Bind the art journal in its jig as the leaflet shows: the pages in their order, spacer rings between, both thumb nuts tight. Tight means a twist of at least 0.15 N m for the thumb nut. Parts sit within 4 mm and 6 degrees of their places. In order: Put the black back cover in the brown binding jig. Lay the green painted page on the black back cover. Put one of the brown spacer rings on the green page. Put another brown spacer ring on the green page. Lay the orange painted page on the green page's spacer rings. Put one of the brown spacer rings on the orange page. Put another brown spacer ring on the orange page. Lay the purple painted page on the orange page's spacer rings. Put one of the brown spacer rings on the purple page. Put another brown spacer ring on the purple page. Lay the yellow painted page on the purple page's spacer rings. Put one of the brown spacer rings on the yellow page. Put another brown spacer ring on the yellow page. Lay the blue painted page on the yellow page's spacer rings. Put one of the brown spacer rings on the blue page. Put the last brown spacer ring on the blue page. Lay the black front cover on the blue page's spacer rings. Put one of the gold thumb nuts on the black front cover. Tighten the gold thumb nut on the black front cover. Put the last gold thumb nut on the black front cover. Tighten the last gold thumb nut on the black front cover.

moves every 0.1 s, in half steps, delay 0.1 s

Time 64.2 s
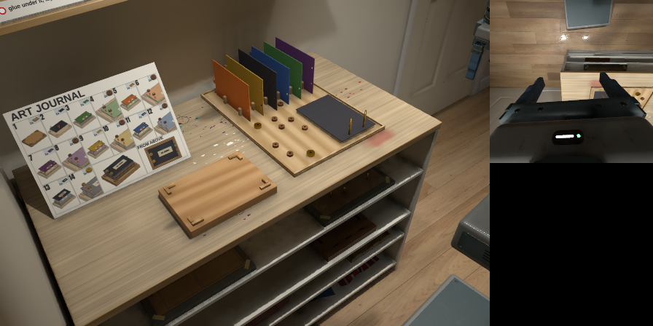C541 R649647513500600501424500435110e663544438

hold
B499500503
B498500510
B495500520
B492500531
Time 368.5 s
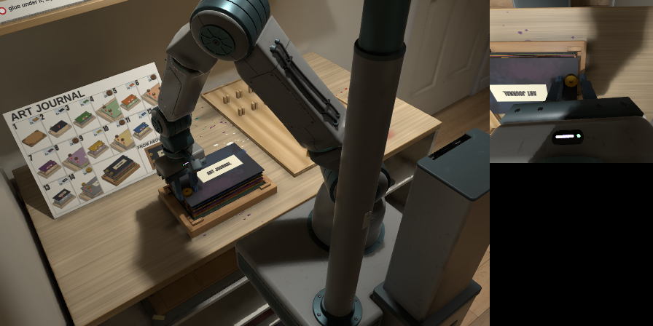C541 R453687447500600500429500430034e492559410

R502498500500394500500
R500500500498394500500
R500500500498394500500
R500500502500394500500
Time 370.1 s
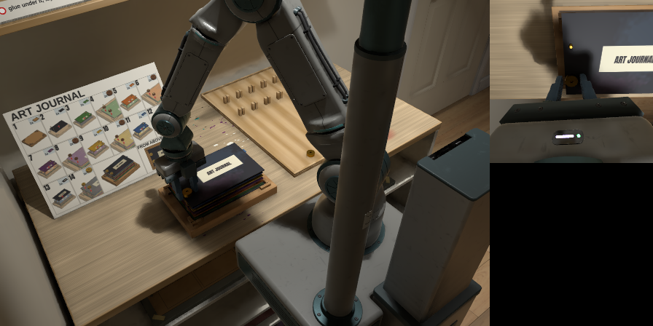C541 R453687447500600500572500569034e503557435

R500500500500544500500
R500502500502590500500
R500502500502608500500
R500502500500612500500e486498464
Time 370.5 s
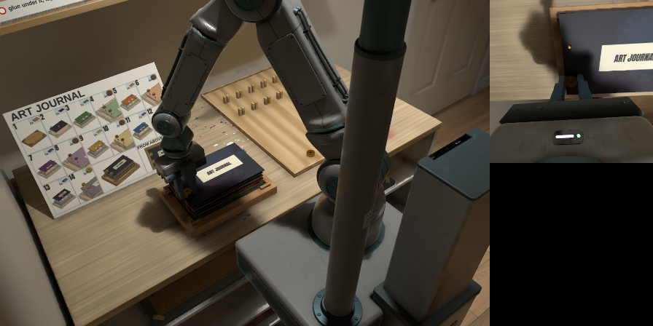C541 R453687447500600500586500552023e502557434

R500502500500614500500
R500502500502614498500
R500502500502614498500
R500502500502614500500
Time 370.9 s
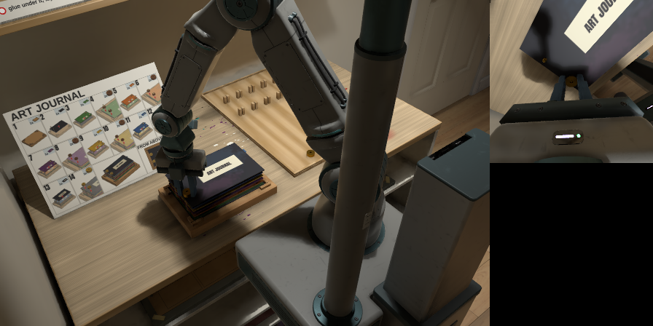C541 R453687447500600500596500472023e500557427

R500502500500612500500
R500502500500612500500e482504465
R498502500502614500500
R498502500502614498500
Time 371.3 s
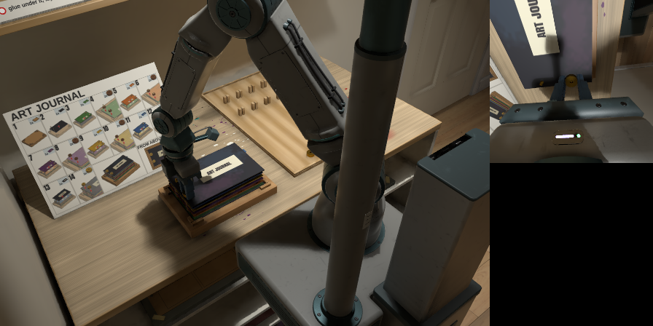C541 R453687447500600500554500416023e497557421

R498502500500614500500
R498502500500614500500
R498502502502612500500
R498502502502612500500e481514461
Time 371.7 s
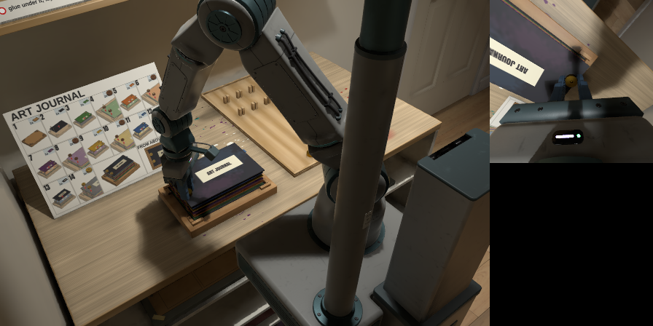C541 R453687447500600500464500407023e494558414

R498504502502614500500
R500504502502614500500
R500504502502612500500
R500504502502612498500e476520456
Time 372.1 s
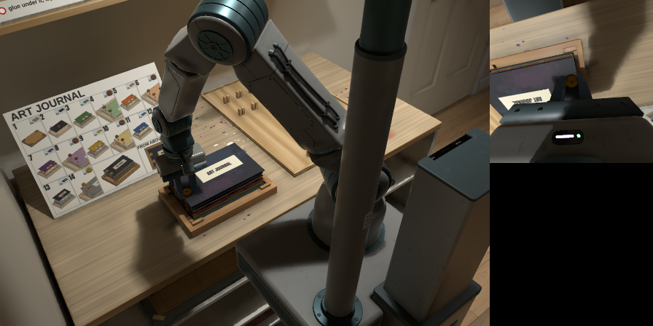C541 R453687447500600500407499463023e491560406

R500504502502614498500
R500504502502606498500
R500504502502568500500
R500504502500528500500
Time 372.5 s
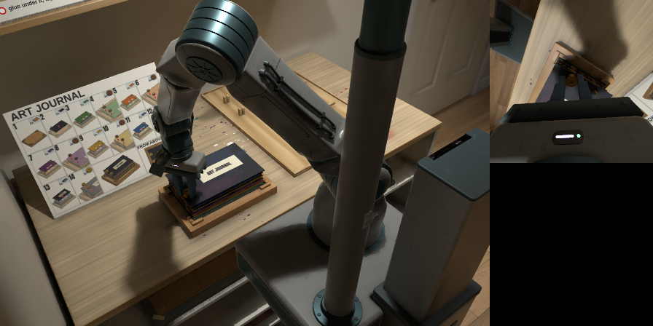C541 R453687447500600500409500541023e487564398

hold
hold
R500504502502500500516
hold
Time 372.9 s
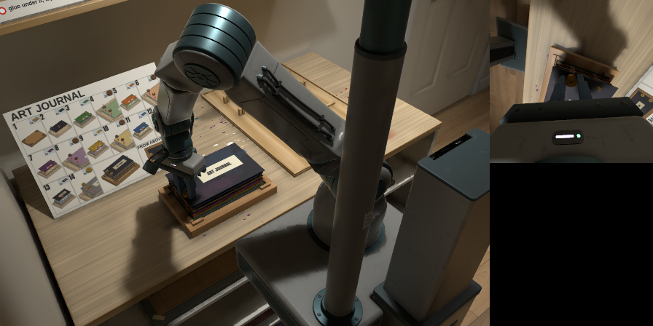C541 R453687447500600500414500551023e486565397

R500502502
hold
R502494502
R504484501e509496494
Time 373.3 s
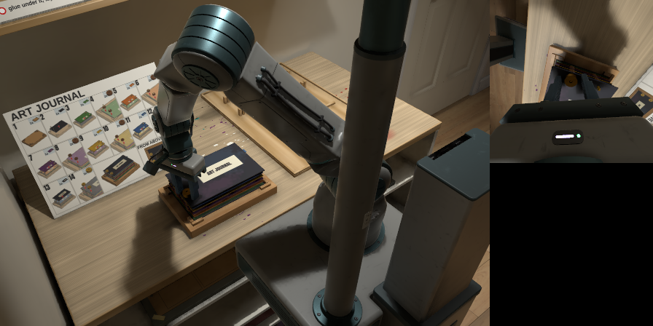C541 R453688447500600500414500551039e486565397

R519474510498494500500e518486500
R541468528498486500500e531474518
R563472545500478500500e541466538
R580480556500472500500e542466550
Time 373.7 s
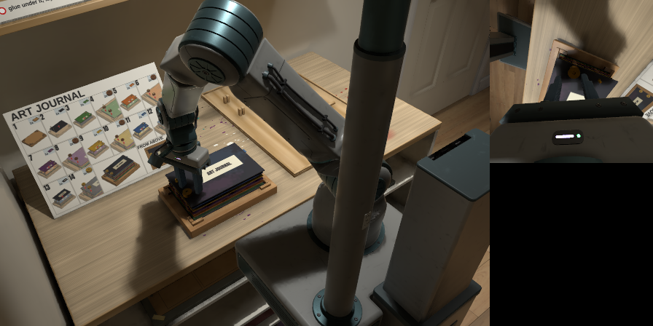C541 R457683450500600500412500547039e490562398

R589486558500468500500
R592492562500468498500
R592496562500468498500
R590498562500468500500
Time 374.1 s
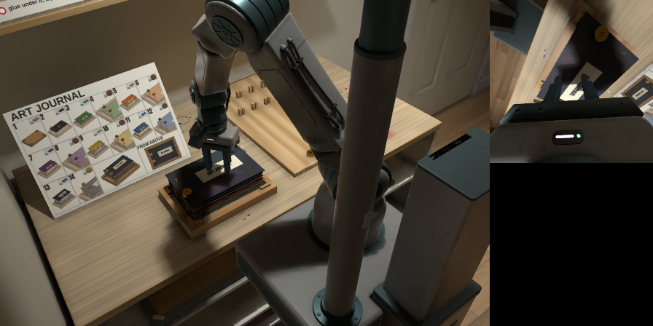C541 R475680462500600500404500526039e499555409

R589498560500468500500
R591500560500468500500
R589504560500468500500
R589508560502468500500e516504554
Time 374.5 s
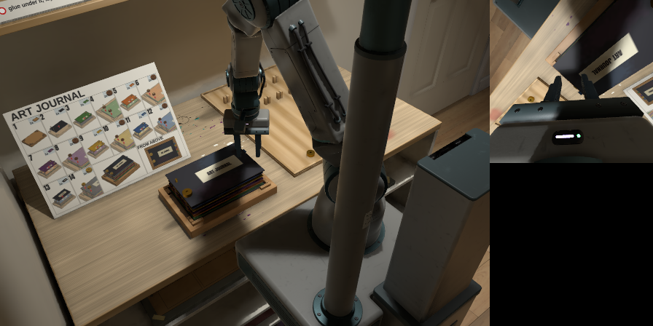C541 R492679473499600500400499506039e507552422

R585518559502470498500
R582536555500470498500
R580548554500472500500
R580552554500472500500
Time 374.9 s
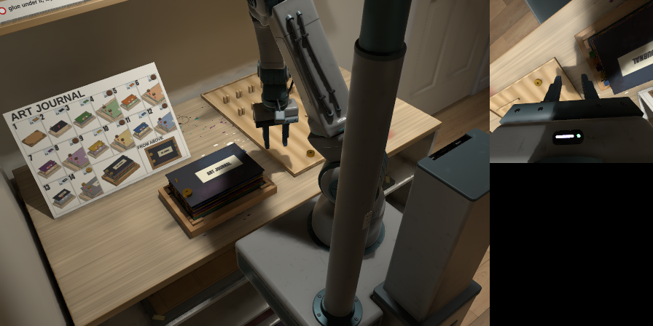C541 R513684487500600500402500480039e509554436

R579550552500472500500
R577552552500472500500
R568544546502476502500
R548532532502482500500
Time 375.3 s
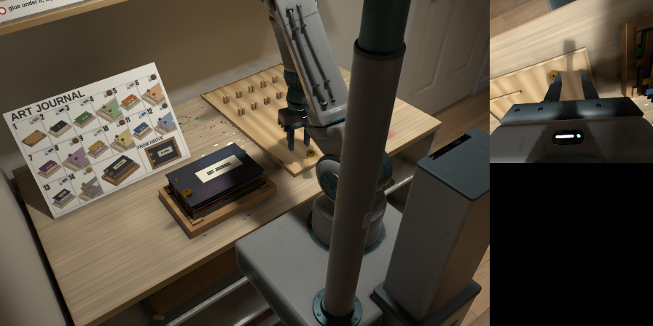C541 R528693497500600499407500463039e515561456

R526516517500490500500
R510506506
hold
hold
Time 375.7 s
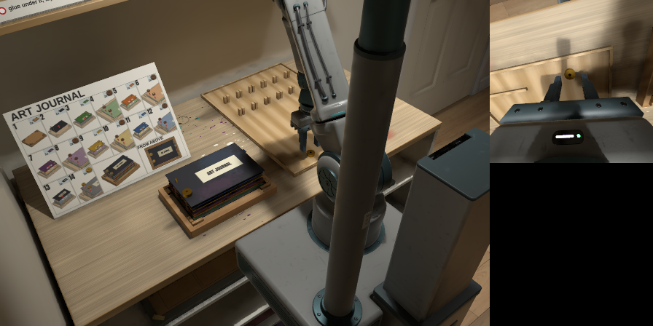C541 R537699503500600499412499453039e520564464

hold
hold
hold
R500506500
R500514500
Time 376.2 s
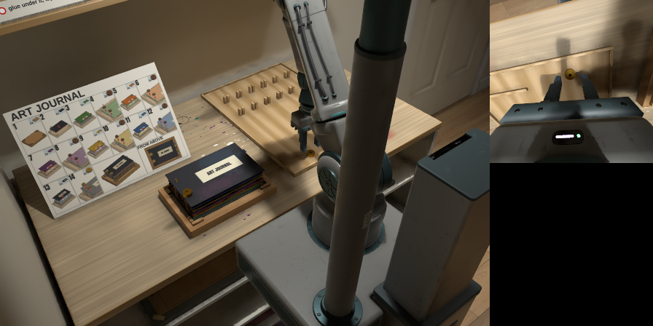C541 R537699503500600500412500453039e520564464

R502526500
R504530499e501518524
R504526499
R500514500
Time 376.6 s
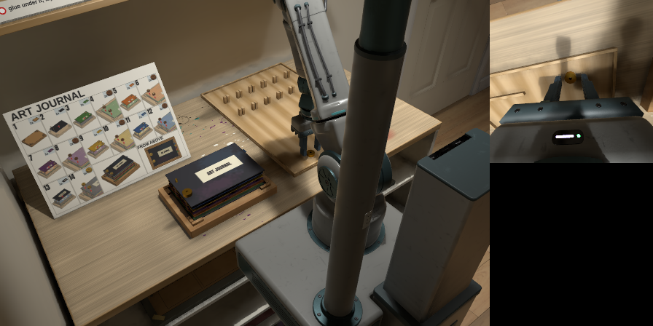C541 R537703503500600499412500453039e520567468

R500506500
hold
hold
R500500500500500500462
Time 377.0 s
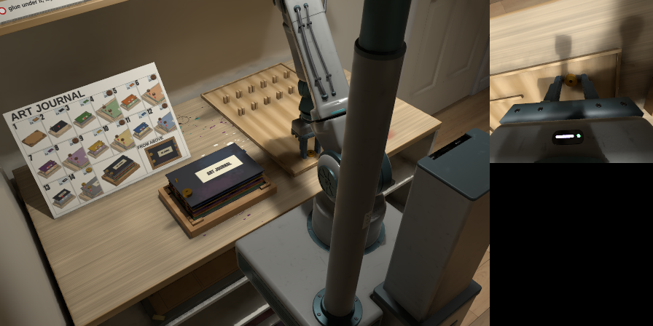C541 R538706503500600500412500453039e520568469

hold
hold
hold
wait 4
R500494500
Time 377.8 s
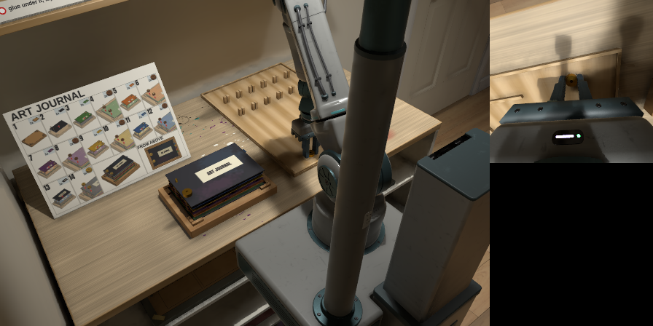C541 R538706503500600499412500453023e520568469

R498488498500498500500
R493482495500492500500
R486476493500484500500
R477472489500476502500
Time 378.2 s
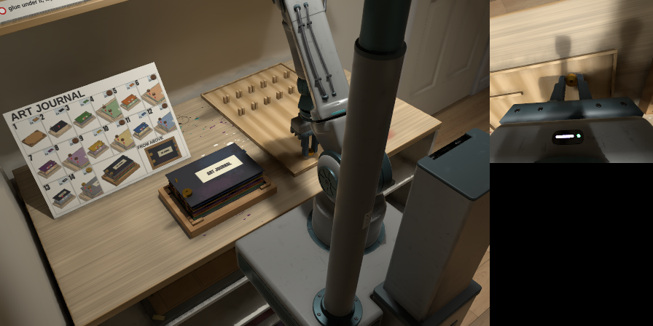C541 R537704503500600499413500451023e520567467

R470472484498468502500
R465474483498464502500
R463476482498462502500
R463476482499462504500
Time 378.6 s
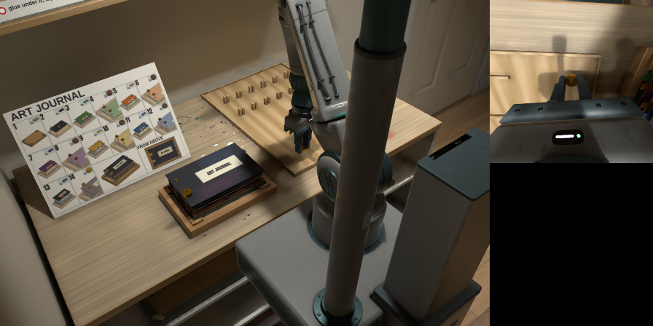C541 R530698500499600499428498431023e519562461

R463476482499462504500
R463476482498462502500
R463476482498462502500
R463478482498462502500
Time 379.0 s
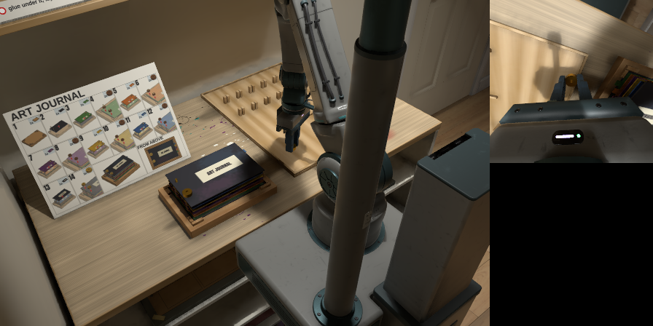C541 R522693495497600497450496413023e520558454

R463476482498462502500
R463476482500462502500
R463476482501462504500
R465478481498462502500e500488471
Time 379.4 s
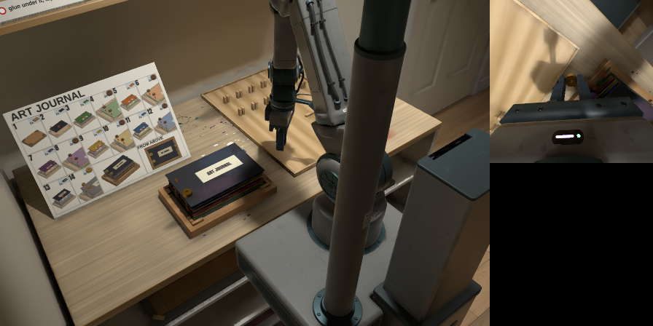C541 R515688492496600496473496404023e520555448

R465476483498462502500e498490472
R462476484500462502500
R463476482500462502500
R463478482500462502500
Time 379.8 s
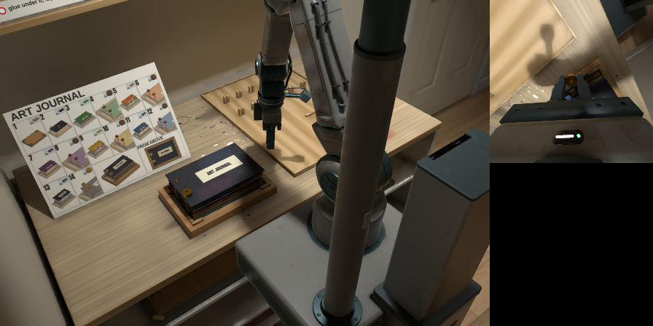C541 R507683488496600495501495400023e521552442

R463482482498462502500
R463486482500462502500
R463490482501462504500
R463494482501462504500
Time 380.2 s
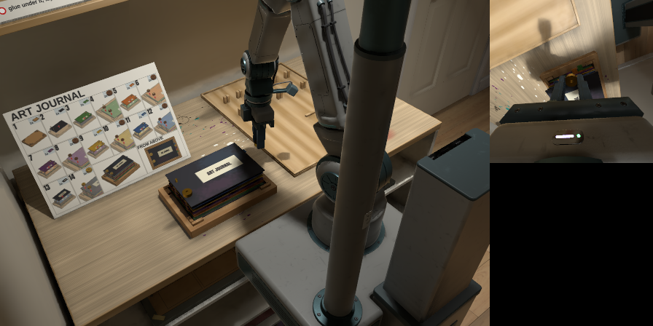C541 R498679484496600494533496406023e521551438

R465498483500462502500
R464500484500460502500
R463500482500462502500
R463500482500462502500
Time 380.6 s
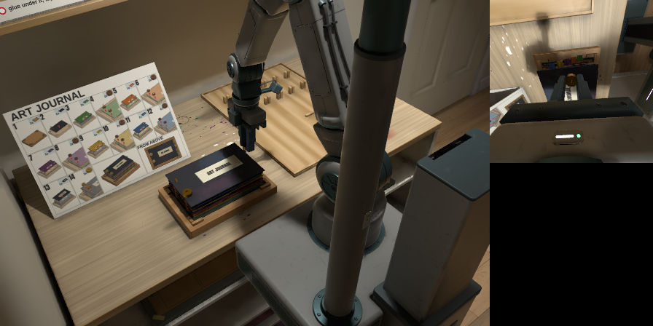C541 R490679480496600494559497419023e521551437

R463500482500462502500
R463500482500462502500
R465500481500462502500
R465500481502462502500
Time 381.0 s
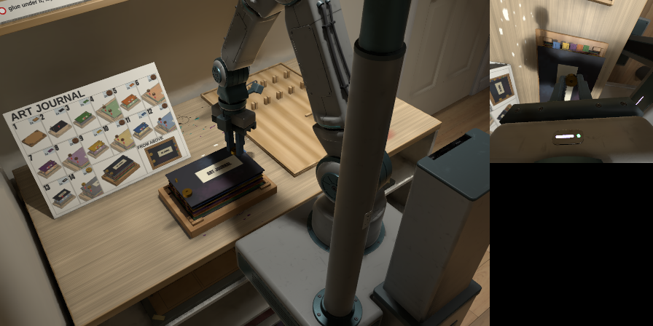C541 R483679476497600493579498439023e518551437

R464500484502462502500
R464500484500462502500
R463500482500462502500
R463500482502462502500
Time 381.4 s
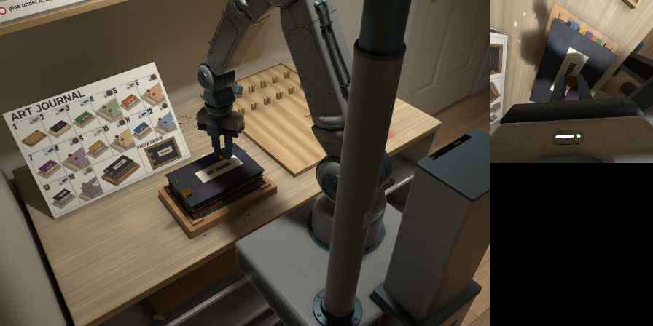C541 R475679472498600494593499463023e516552437

R463500482502462502500
R464500484500462502500
R464500484500462502500
R463500482502462502500e480506494
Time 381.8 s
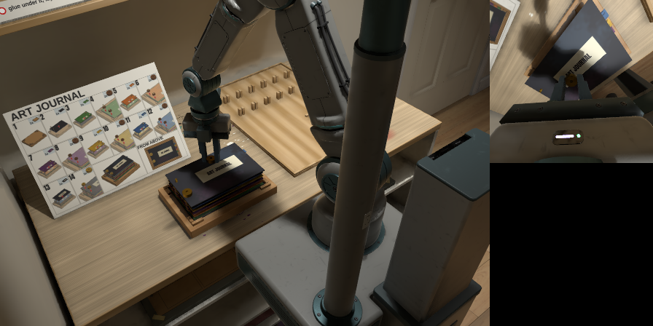C541 R468679469499600495599500487023e513553437

R463500482502462502500
R463500482502462502500
R464498484502462502500
R464500484502462502500
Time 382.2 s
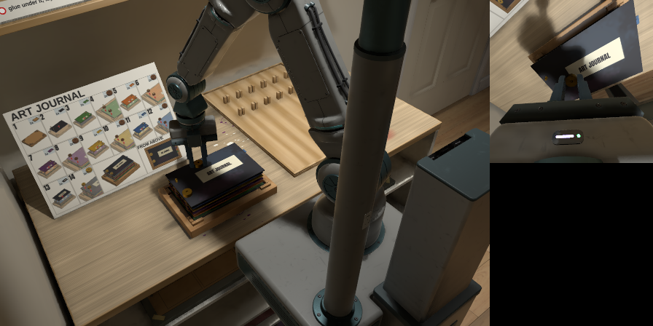C541 R460679465499600496599501516023e510554437

R461500482502462502500
R463500482502462502500
R465500483504462501500
R468500487504468499500
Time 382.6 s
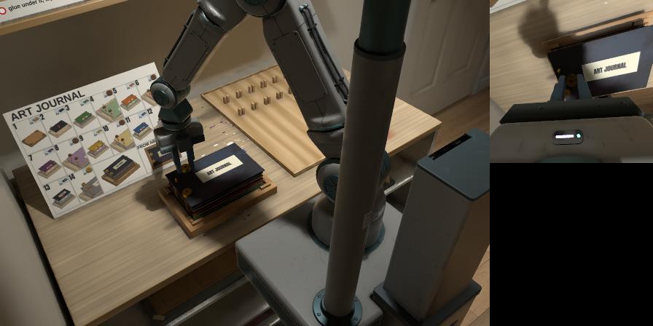C541 R451679461500600498589501546023e506556437

R473500488502474500500
R482500492500482502500
R490500494500490502500
R496500499500496500500
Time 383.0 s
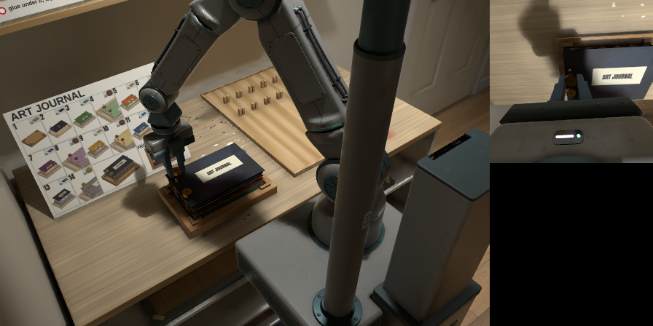C541 R446679458500600500580500561023e504557437

hold
hold
R502498500
hold
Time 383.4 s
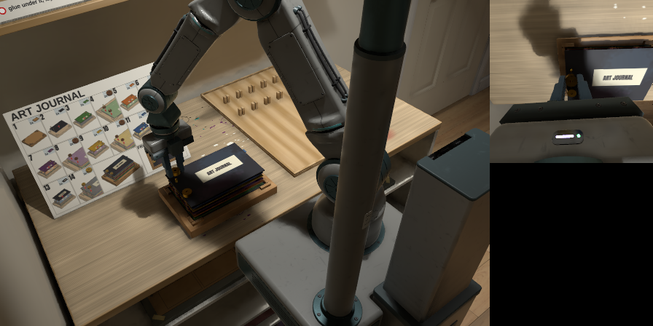C541 R446679458500600500579500561023e503557437

hold
hold
R497506505
R493512508500498500500
R495518505
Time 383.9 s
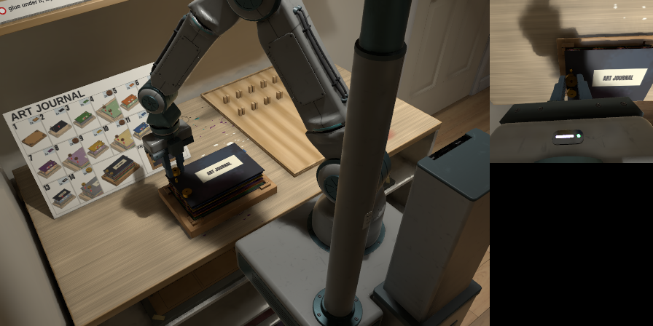C541 R445680459500600500579500561023e503558438

R498518500
R502516500
R500512500500504500500
R500510500500516500500
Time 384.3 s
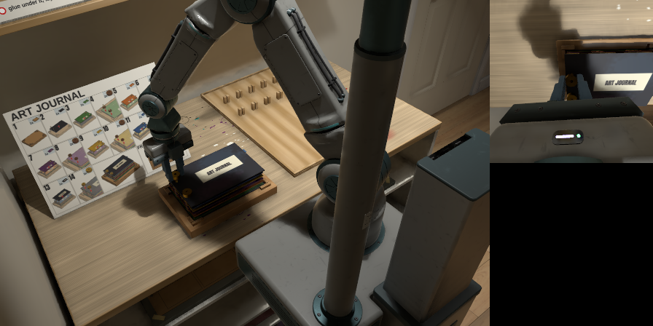C541 R445683459500600500579500562023e501559439

R500508500500530500500
R500506500500536500500
R500506500500538500500
R500510500500538500500
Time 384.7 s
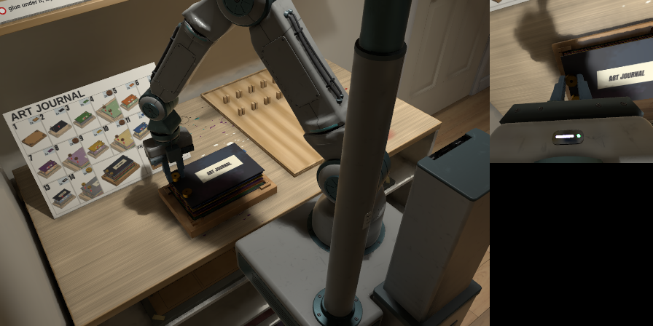C541 R445684459500600500590500544023e499560439

R500512500500538500500e484504485
R500510498500538500500
R502506498500536500500
R500506500500522498500
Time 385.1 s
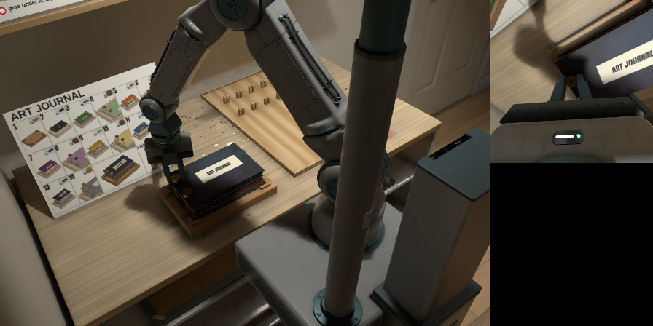C541 R445686459499600500598501521023e497560436

hold
R500506500500502500500
hold
hold
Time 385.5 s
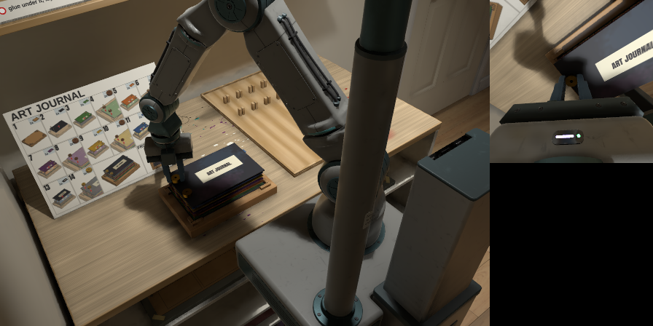C541 R445686459500600500599500510023e496561435

R502506498500544500500
R502506498500592500500
R502506498500612498500
R502506500500612498500
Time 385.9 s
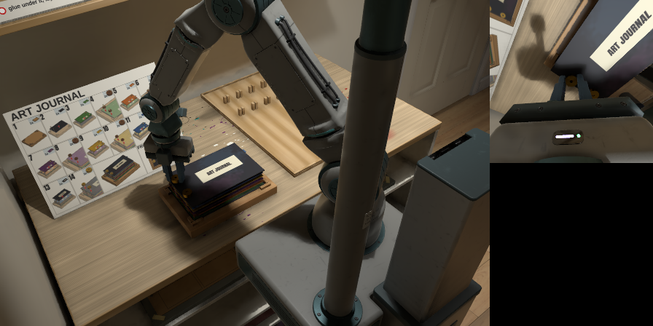C541 R445686459499600500595501468023e495560433

R500506500500612498500e478506464
R500506500502614498500
R500504500502614498500
R500504500500614500500
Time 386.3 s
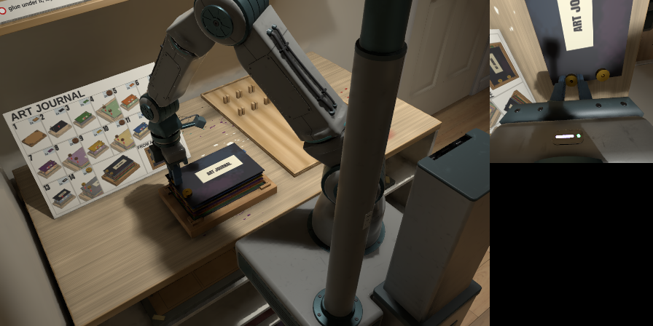C541 R445686459500600500541500409023e492561425

R500504500500614500500
R500504500500614500500
R500504500500614500500e477514460
R500504500500614498500
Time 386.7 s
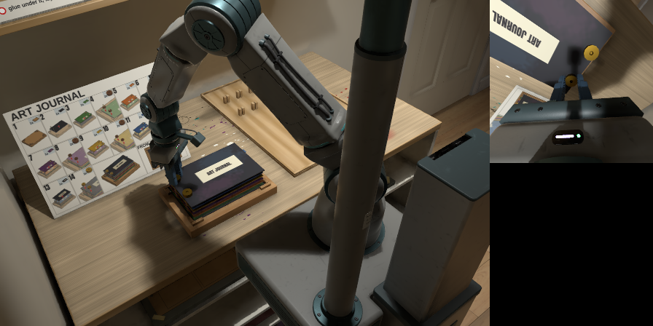C541 R445686459499600500460500408023e488563419

R500504500502614498500
R502504500502614500500
R502504500502612500500
R502504502500612498500e475522461
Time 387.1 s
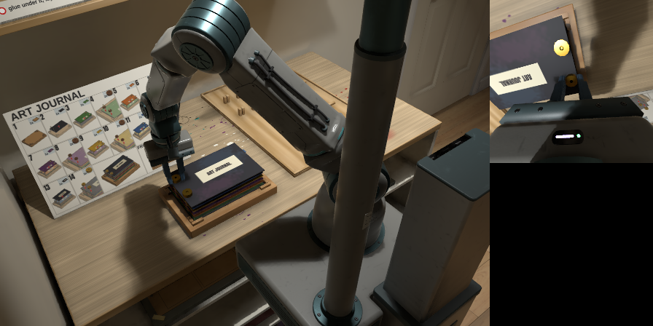C541 R445686459500600500409500458023e484565411

R502504502500614500500
R502502502502614498500
R502502502502614498500
R502502500502614500500e474532459
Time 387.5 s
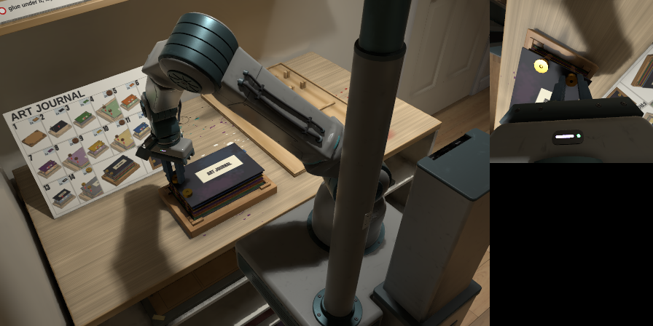C541 R445686459500600500412500547023e479570403

R502502500500614500500
R502502500500614498500
R502502502502612498500e475538461
R502502502502604498500
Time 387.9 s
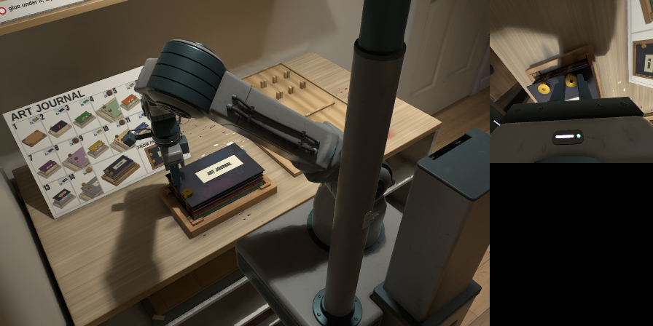C541 R445686459500600500467500594023e475576395

R502502500500568500500
R500502500500526500500
hold
hold
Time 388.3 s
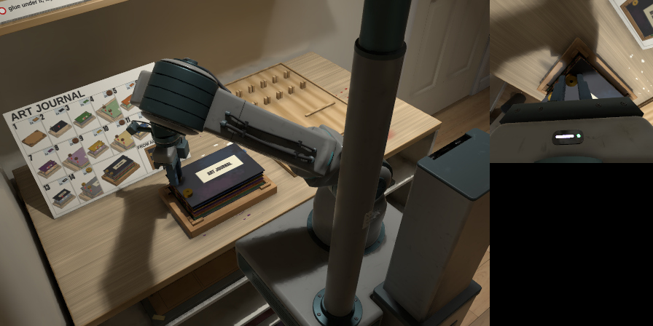C541 R445686459500600500517500599023e472580390

R500502500500456500514
R502502500500412500511e513476524
R502500502500394500500
R500498500500392500500
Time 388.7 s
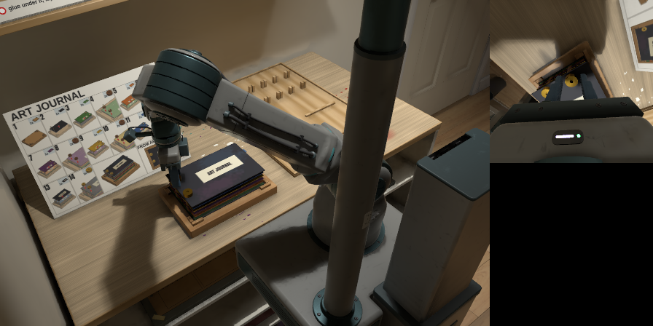C541 R445687459500600500486500599035e473578393

R500498500500392500500
R500500500498394500500e520476534
R500500500498394500500
R500500500500394500500
